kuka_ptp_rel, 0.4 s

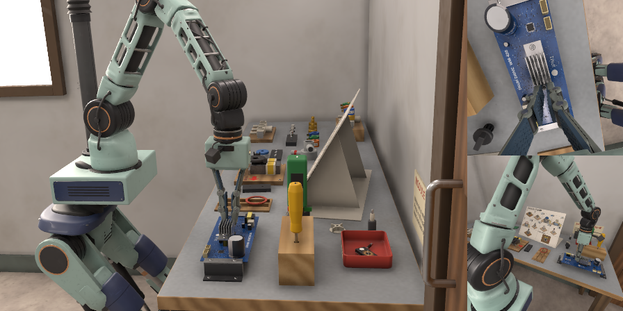R joints 12 27 -28 110 15 48 -138, 398 -256 73, -3 0 -100, -100 -1 3, 8. Torso joints 285. Base. Camera 612 -1420 556, -16 95 -28, 99 15 -5

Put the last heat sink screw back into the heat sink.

PTP_REL {A1 -0.05, A2 -0.25, A3 -0.02, A4 0.34, A5 -0.01, A6 -0.33, A7 -0.02}
GRIP(18.1)
